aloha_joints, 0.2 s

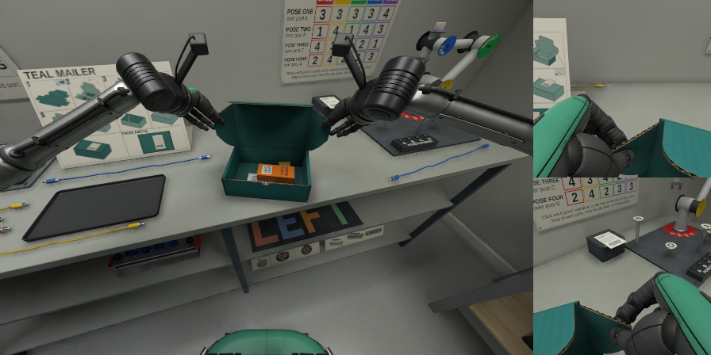R joints 94 56 -76 119 43 -80 119, 588 -157 181, 44 41 -80, 72 -69 4, 0, tips 15 40 123, 19 52 124, 8 52 125, -13 49 122, -28 50 109. L joints 79 50 -58 111 43 -73 98, 617 129 180, 34 -50 -80, -86 -51 -4, 0, tips 15 -40 124, 17 -52 125, 3 -51 125, -12 -48 121, -28 -49 110. Torso joints 206. Base. Head 0 36. Camera 161 0 415, 70 0 -71, 0 -100 0
[1.374, 0.866, -1.018, 1.938, 0.756, -1.281, 1.713, 0.00, 0.015, -0.040, 0.124, 0.017, -0.052, 0.125, 0.003, -0.051, 0.125, -0.012, -0.048, 0.121, -0.028, -0.049, 0.110, 1.640, 0.978, -1.325, 2.079, 0.753, -1.396, 2.073, 0.00, 0.015, 0.040, 0.123, 0.019, 0.052, 0.124, 0.008, 0.052, 0.125, -0.013, 0.049, 0.122, -0.028, 0.050, 0.109, 0.206, 0.000, 0.000, 0.000, 0.000, 0.622]

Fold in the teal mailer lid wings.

[1.382, 0.797, -1.045, 1.973, 0.638, -1.450, 1.899, 0.00, 0.018, -0.068, 0.109, 0.020, -0.036, 0.117, 0.005, -0.041, 0.120, -0.012, -0.045, 0.120, -0.028, -0.050, 0.110, 1.646, 0.878, -1.339, 2.077, 0.694, -1.584, 2.241, 0.00, 0.018, 0.067, 0.110, 0.019, 0.037, 0.118, 0.005, 0.040, 0.119, -0.012, 0.043, 0.119, -0.028, 0.050, 0.109, 0.206, 0.000, 0.000, 0.000, 0.001, 0.622]
